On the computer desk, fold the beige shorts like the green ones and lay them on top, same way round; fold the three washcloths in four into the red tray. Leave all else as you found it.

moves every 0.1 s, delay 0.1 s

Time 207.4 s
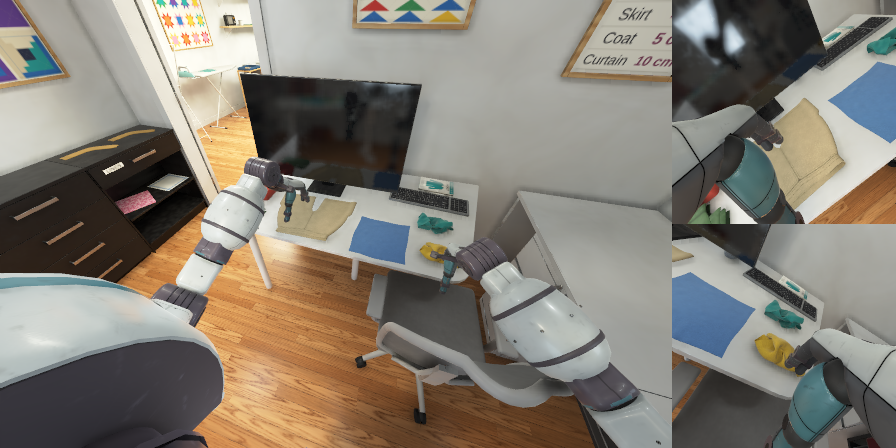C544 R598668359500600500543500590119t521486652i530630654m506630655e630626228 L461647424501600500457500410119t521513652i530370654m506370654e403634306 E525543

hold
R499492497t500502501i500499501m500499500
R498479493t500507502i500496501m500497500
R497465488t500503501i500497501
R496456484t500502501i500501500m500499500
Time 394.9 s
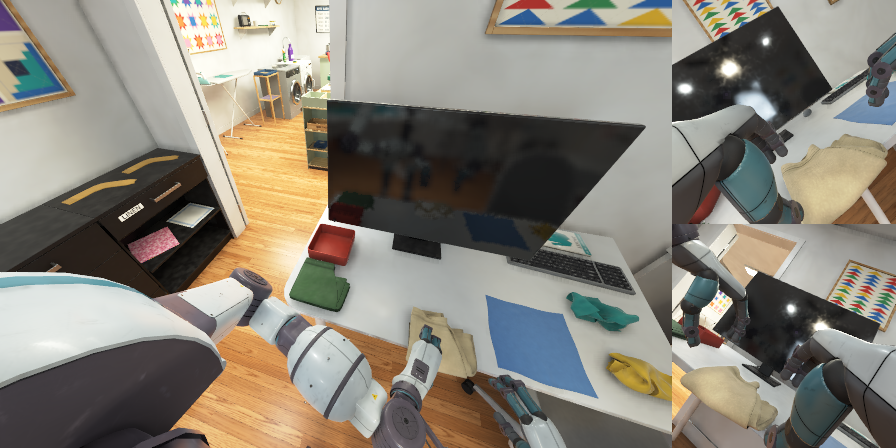C544 R604684270494566575494425566070t521513653i530603654m506603655e588625113 L561679295531582548457557431068t521486653i530398654m506397654e438637317 E525543

R488513498506500501500 L486519485514505491500e491506492
R488513499506500501500t500499500i500501500 L487522485514505491500t500501500i500499500m500499500e493507489
R489514498506500501500 L488525485513505491500e496509489
R490512498506501501500 L490524486512505491500e499509489
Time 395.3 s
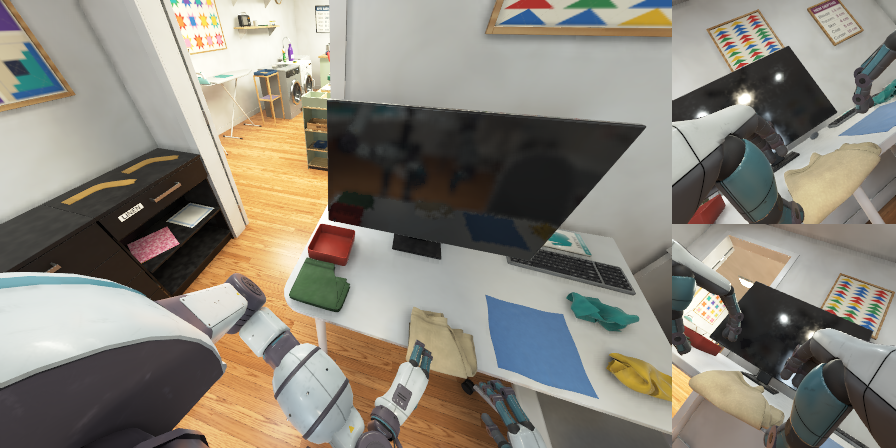C544 R599689270493559581495419559071t521512653i530604654m506604655e577631115 L556686289545566560461575447070t521487653i530397654m506397654e436640313 E525543

R492511499505501500500 L492522488509504493500
R494507501504500500500 L495517491507503495500e497509486
L497511494504502497500e495507489
R500502499
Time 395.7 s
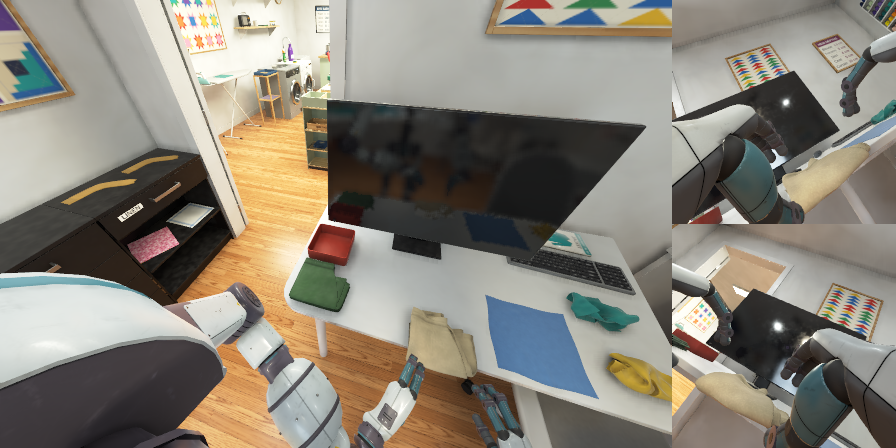C544 R596693270493553585496415553071t521512653i530604654m506604655e572635117 L554693285554554565466584459071t521488653i530397654m506396654e435643308 E525543

R500501499 L500500500500500500500
hold
R500501501m500501500 L501501501t500501500i500498500m500499500
R501506505 L503507503
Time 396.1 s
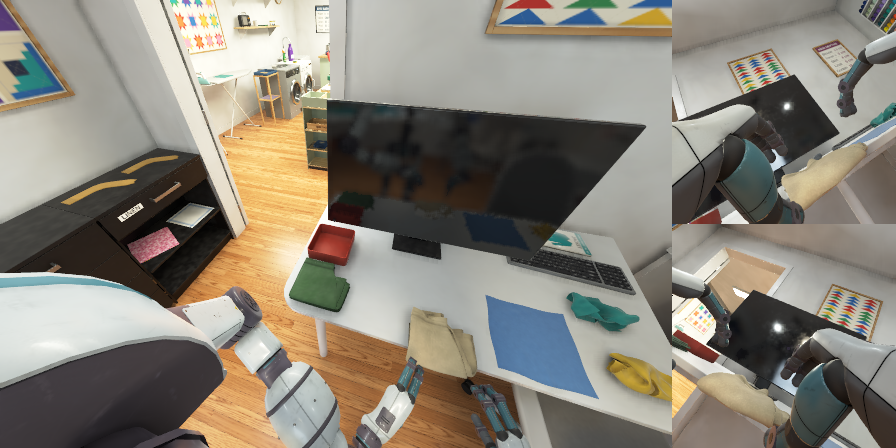C544 R596693269493553584496415553071t521512653i530604654m506604655e572635117 L554693285554553566466585459071t521488653i530397654m506396654e435644308 E525543

R501512510t500499500i500501500 L506513506i500499500
R502518518m500501500 L511519511t500503500i500498500m500497500
R502519524500501500500 L514521517t500502500i500499500m500498500
R501515528 L517517520t500503500i500498500m500498500e514499503
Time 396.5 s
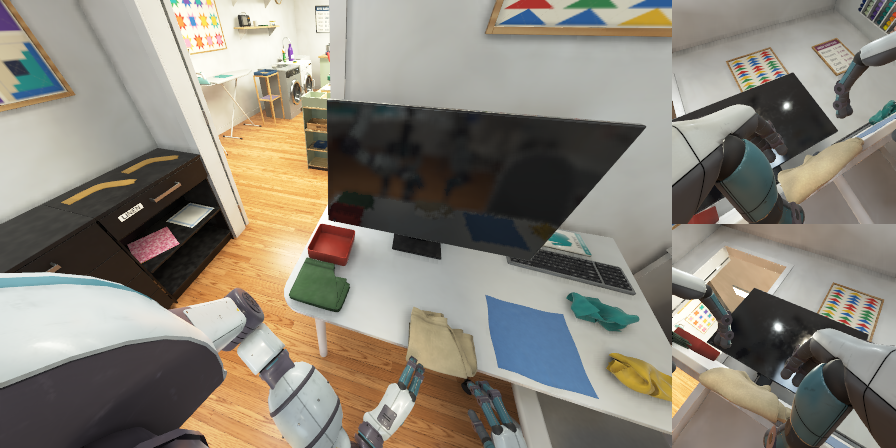C544 R596698275493553585496415553073t521511653i530605654m506605655e572640124 L557699288554553566467585459075t521489653i530394654m505394654e438645307 E525543

R501508530 L518510522499500501500e514497506
R500504532 L521504524e514495508
R499503532 L520503525e512496508
R499501527 L518501523e511496507
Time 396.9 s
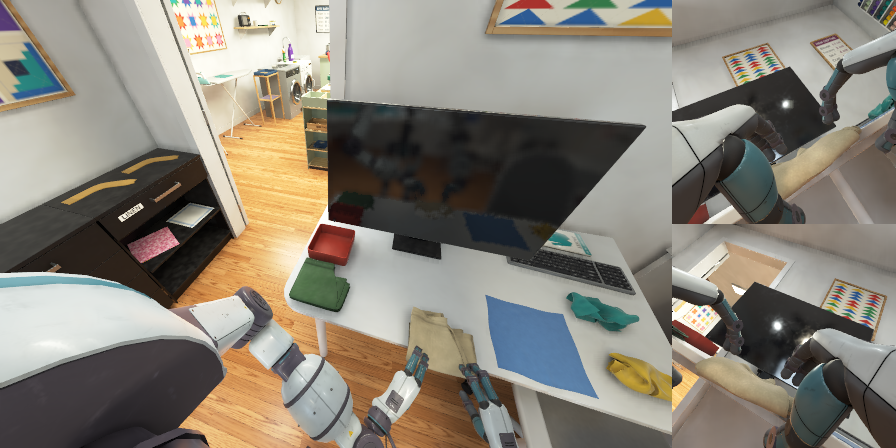C544 R597702287494553585496415553073t521511653i530605654m506605655e574647134 L565703297554553565466585459078t521491653i530393654m505393654e443643310 E525543

R499500520 L513501517e508497505
R500499511 L507499509
L503499503
hold
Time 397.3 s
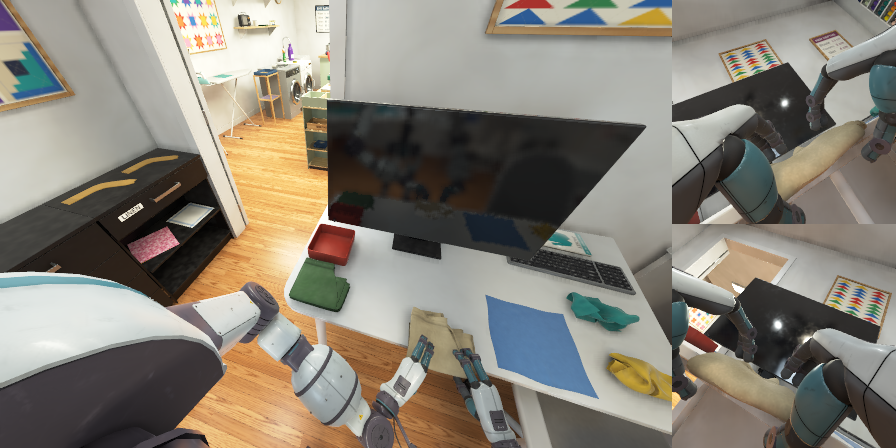C544 R596702294494553584496415553073t521511653i530605654m506605655e575649138 L569703303554554565466584459078t521491653i530393654m505393654e445642311 E525543

hold
R500500500
hold
L499499500
hold
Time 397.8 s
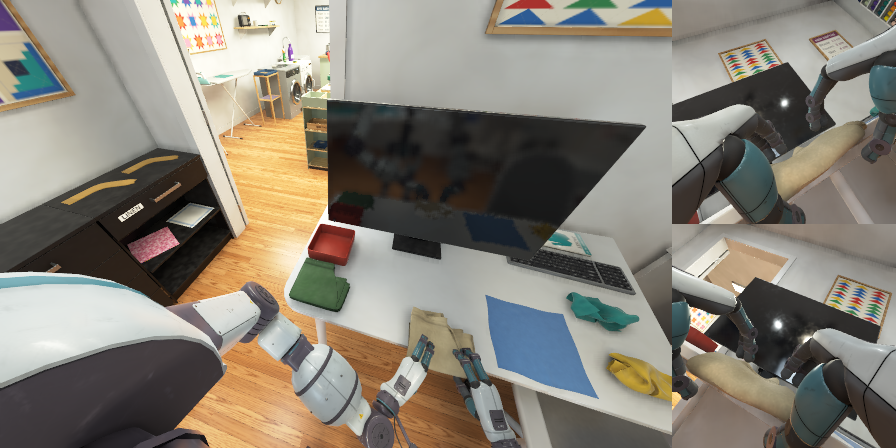C544 R596702294494553584496415553073t521511653i530605654m506605655e575649138 L569703303554554565466584459078t521491653i530393654m505393654e445642311 E525543

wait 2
Rt500502500i500498500m500498500 Lt500498500i500502500m500502500
R500500501t500504500m500499500 Lt500496500m500501500
Rt501513500i500492500m500496500 Lt501485500i500509500m500505500
Rt500502500i500498500m500498500 Lt500497500i500502500m500502500
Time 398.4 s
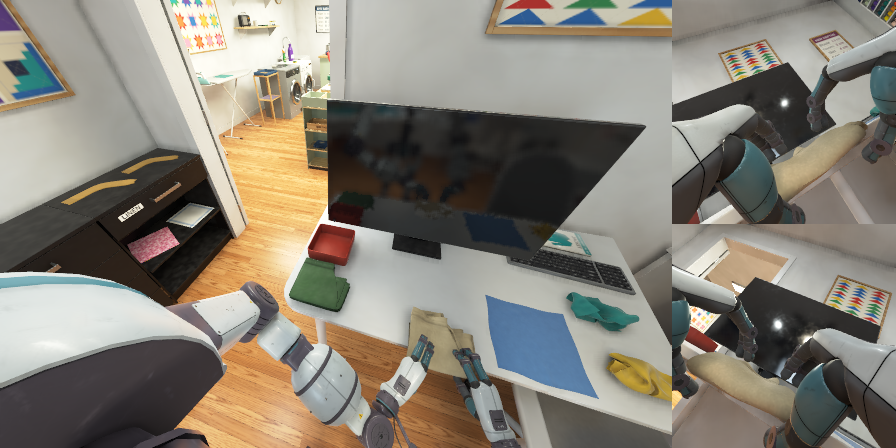C544 R596702295494553584496415553069t521514653i530603654m506604655e575649138 L569703303554554565466584459074t521489653i530395654m505394654e445642311 E525543

Rt500507500i500494500m500496500 Lt500492500i500506500m500504500
Rt500499500i500499500m500499500 Lt500501500i500501500m500501500
Rt500499500i500499500 L500499500i500502500m500504500
Rt500509499i500494499m500496499 Lt500492499i500506500m500504500
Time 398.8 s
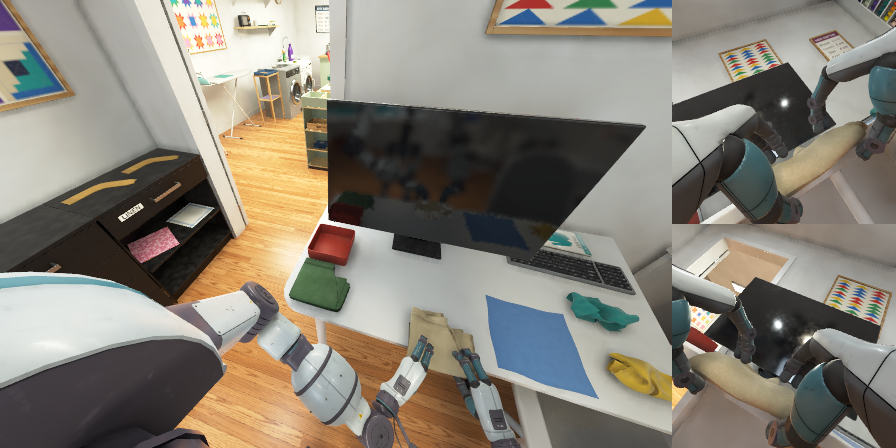C544 R596702295494553584496415553060t522519653i530598654m506601655e575649138 L569703303554554565466584459063t521482653i530400655m506398654e445642311 E525543

Rt500499500i500499500m500497500 Lt500501500i500501500m500502500
Rt500499500i500499500m500499500 Lt500501500i500501500m500501500
Rt500499501i500499501m500497501 Lt500501500i500501500m500503500
R500499500t500503500i500498500m500499500 L500499500t500496500i500503500m500501500
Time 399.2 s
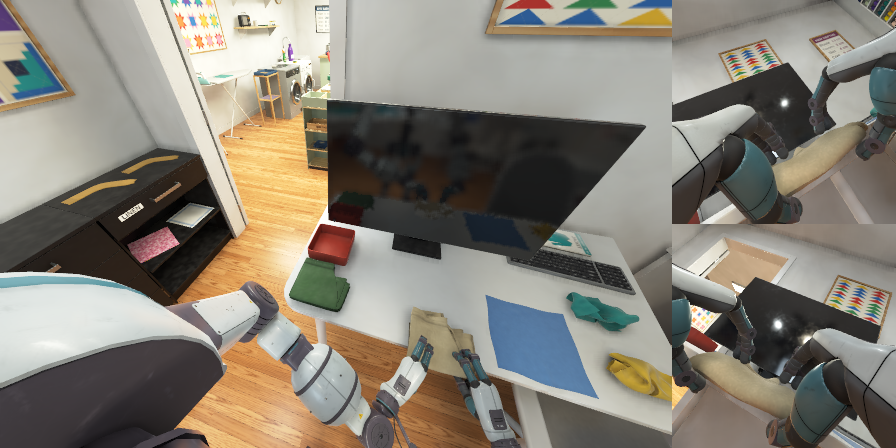C544 R596702295494553584496415553057t521520653i530596654m506598655e575649138 L569703303554554565466584459059t521481653i530403655m506401654e445642311 E525543

Rt501514498i500492499m500496499 Lt501485498i500510499m500504499
Rt500501500i500499500m500498500 Lt500499500i500501500m500502500
Rm500498500
Rt499497501i500501501 Lt499503501i500500501
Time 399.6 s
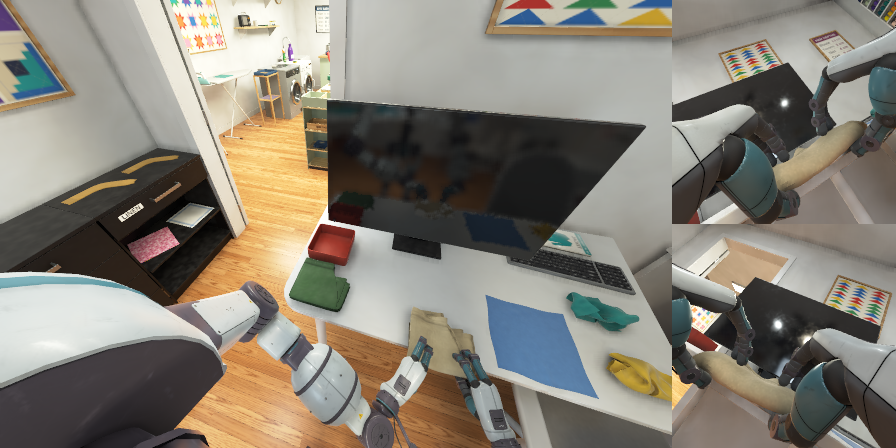C544 R596702295494553584496415553048t522525653i530592654m506595654e575649138 L569703303554554565466584459050t522476653i530407654m506405654e445642311 E525543

Rt500501500i500497500m500496500 L501499501i500502500m500503500
R500499500t500506499m500498499 Lt500497500m500501500
Rt501519496i500488497m500493498 L500498500t501485497i500509498m500505499
R500498500t503531491i500480495m500490497 L499498499t500498500i500503500m500502500
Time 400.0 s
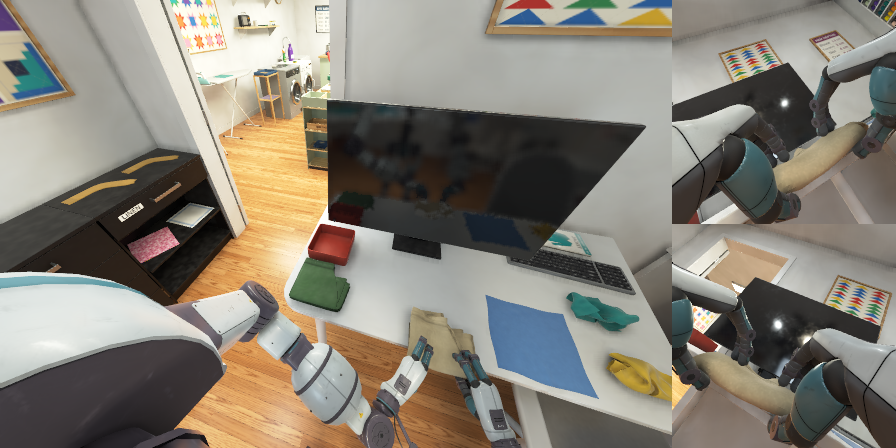C544 R596701295494553584496415553038t522531652i530588654m506591654e575648138 L569702304554554565466584459045t521474653i530410654m506407654e445642312 E525543

Rt503531491i500480495m500489498 L500498500t500497500i500504500m500505500
R500498500t502522493i500485496m500490498 L500498500t500499501i500503501m500507501
Rt501514496i500488497m500492499 L500498500t500493500m500510500
R501499500t501514495i499485496m500493499 L500498500t500491500i500505500m500511500
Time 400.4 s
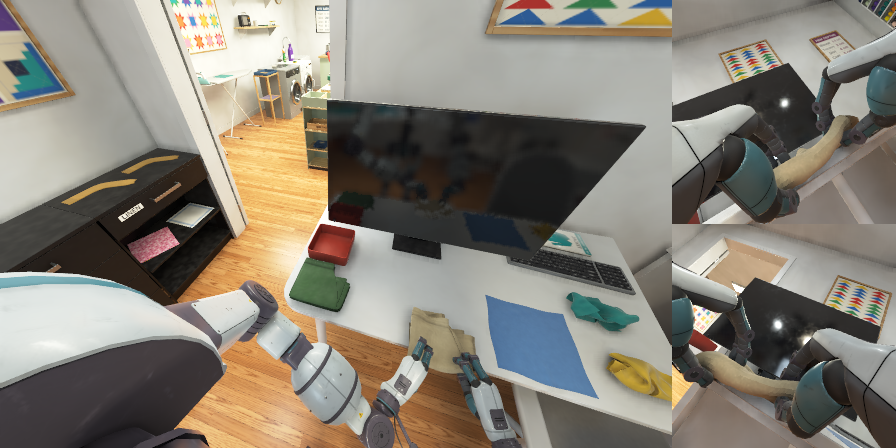C544 R596701295494553584496415553006t524552648i530577652m506579651e575648138 L569701303554554565466584459033t522469653i530415655m506415654e444642312 E525543

R500499500t501515494i499484495m500493499 L500498500t500491500i500505500m500510500
R500498500t501517494i499482495m500493499 L500498500t500492500i500507500m500505500
Rt501518493i500482494m500493498 L500498500t500492500i500508500m500505500
R500498500t501519492i500481494m500493498 L500498500t499497500i500506500m500505500
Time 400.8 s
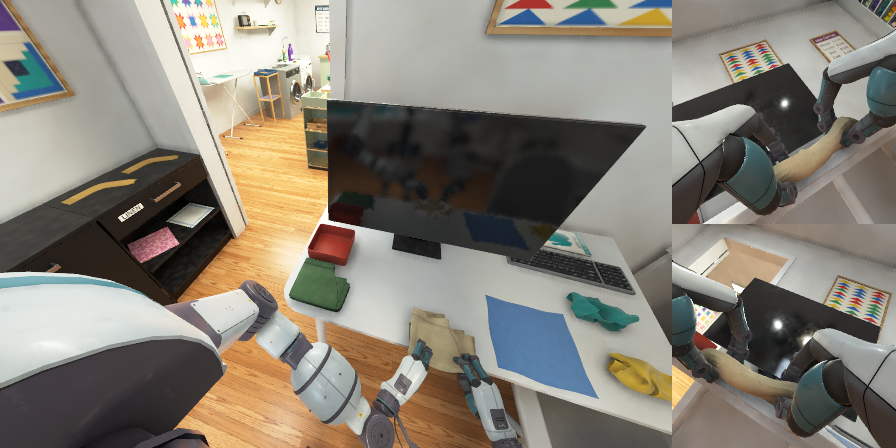C544 R596700295494553584496415553004t524551649i529576653m506576652e576648138 L569700304554554565466584459017t522460653i530422655m506423655e444642312 E525543

Rt502520492i500480493m500492498 L500498500t499496500i500506500m500505500
R500499500 L500498500t499495500i500507500m500506500
R500499500t502521491i500479492m501492497 L500498500i500508499m500507499
Rt502522491m501492497 L500498500t500493499i500509499m500507499
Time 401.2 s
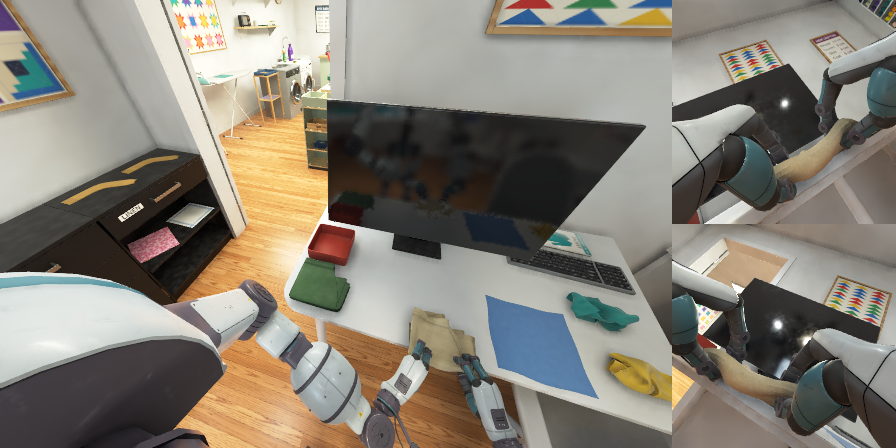C544 R596700295494553584496415553003t524551649i529575654m506574653e576648138 L569700303554554565466584459010t521458654i530427656m505428656e444641312 E525543

R500498500t502523490i501478492 L500498500t500498499i500509499m500507499
L500498500i500503499m500507499
Rm500492497 Lm501508499
Lm501508499
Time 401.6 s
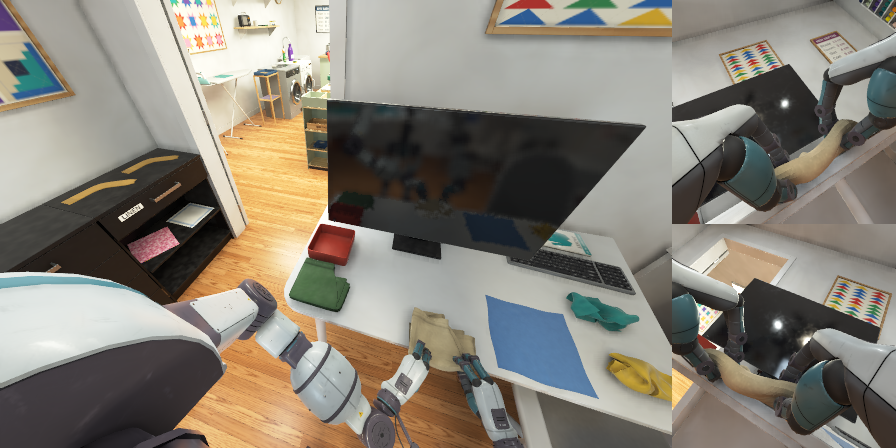C544 R596699295494553584496415553003t524551650i531575654m506574653e576648137 L569699304554554565466584459009t522461654i530430656m505433656e444641313 E525543

Rt501524490m500491497 Lt501483495i500513496m501506496
Ri498478492m501491496 Lt502470490i499521493m501509494
Lt504461484i499527489m501512492
Rt501525489i498477491m501490496
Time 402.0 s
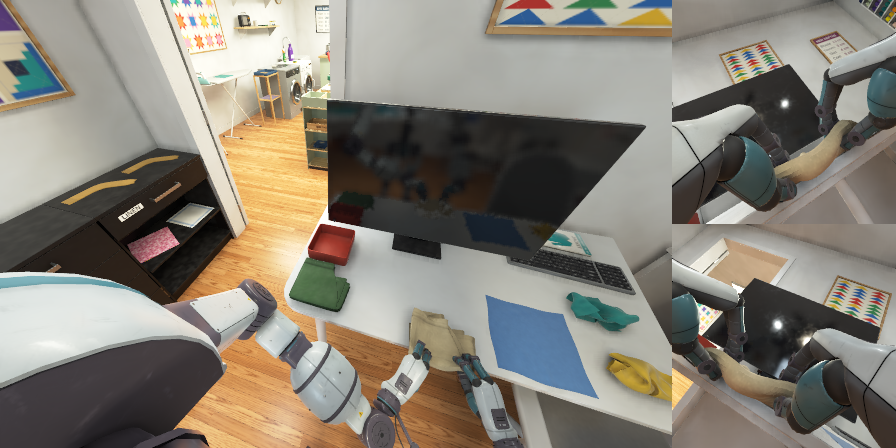C544 R596699295494553584496415553003t524551650i530575655m506574654e576648137 L569699304554553565466585459004t522458654i529432655m506433655e444641313 E525543

Ri499476491 Lt504463484i499526488
hold
Lt504463484m501514493
Rt501526488i498476490m500490495
Rt501527488
hold
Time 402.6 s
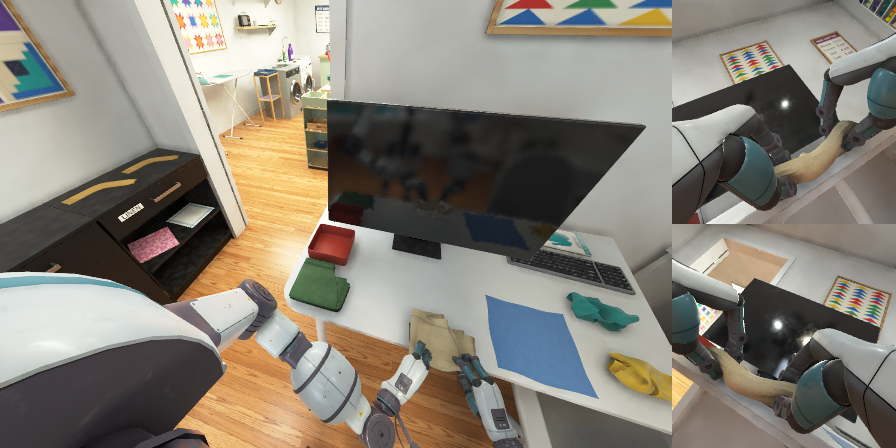C544 R596699295494553584496415553003t524551651i530574655m506573654e576648137 L569699304554553565466585459004t523457654i532433655m507433656e444641313 E525543

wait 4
R501493502 L500494501
R501486503 L501487503e499494507
R502479505 L501479506e498491511
R502476507501500500500 L501476508e497490512
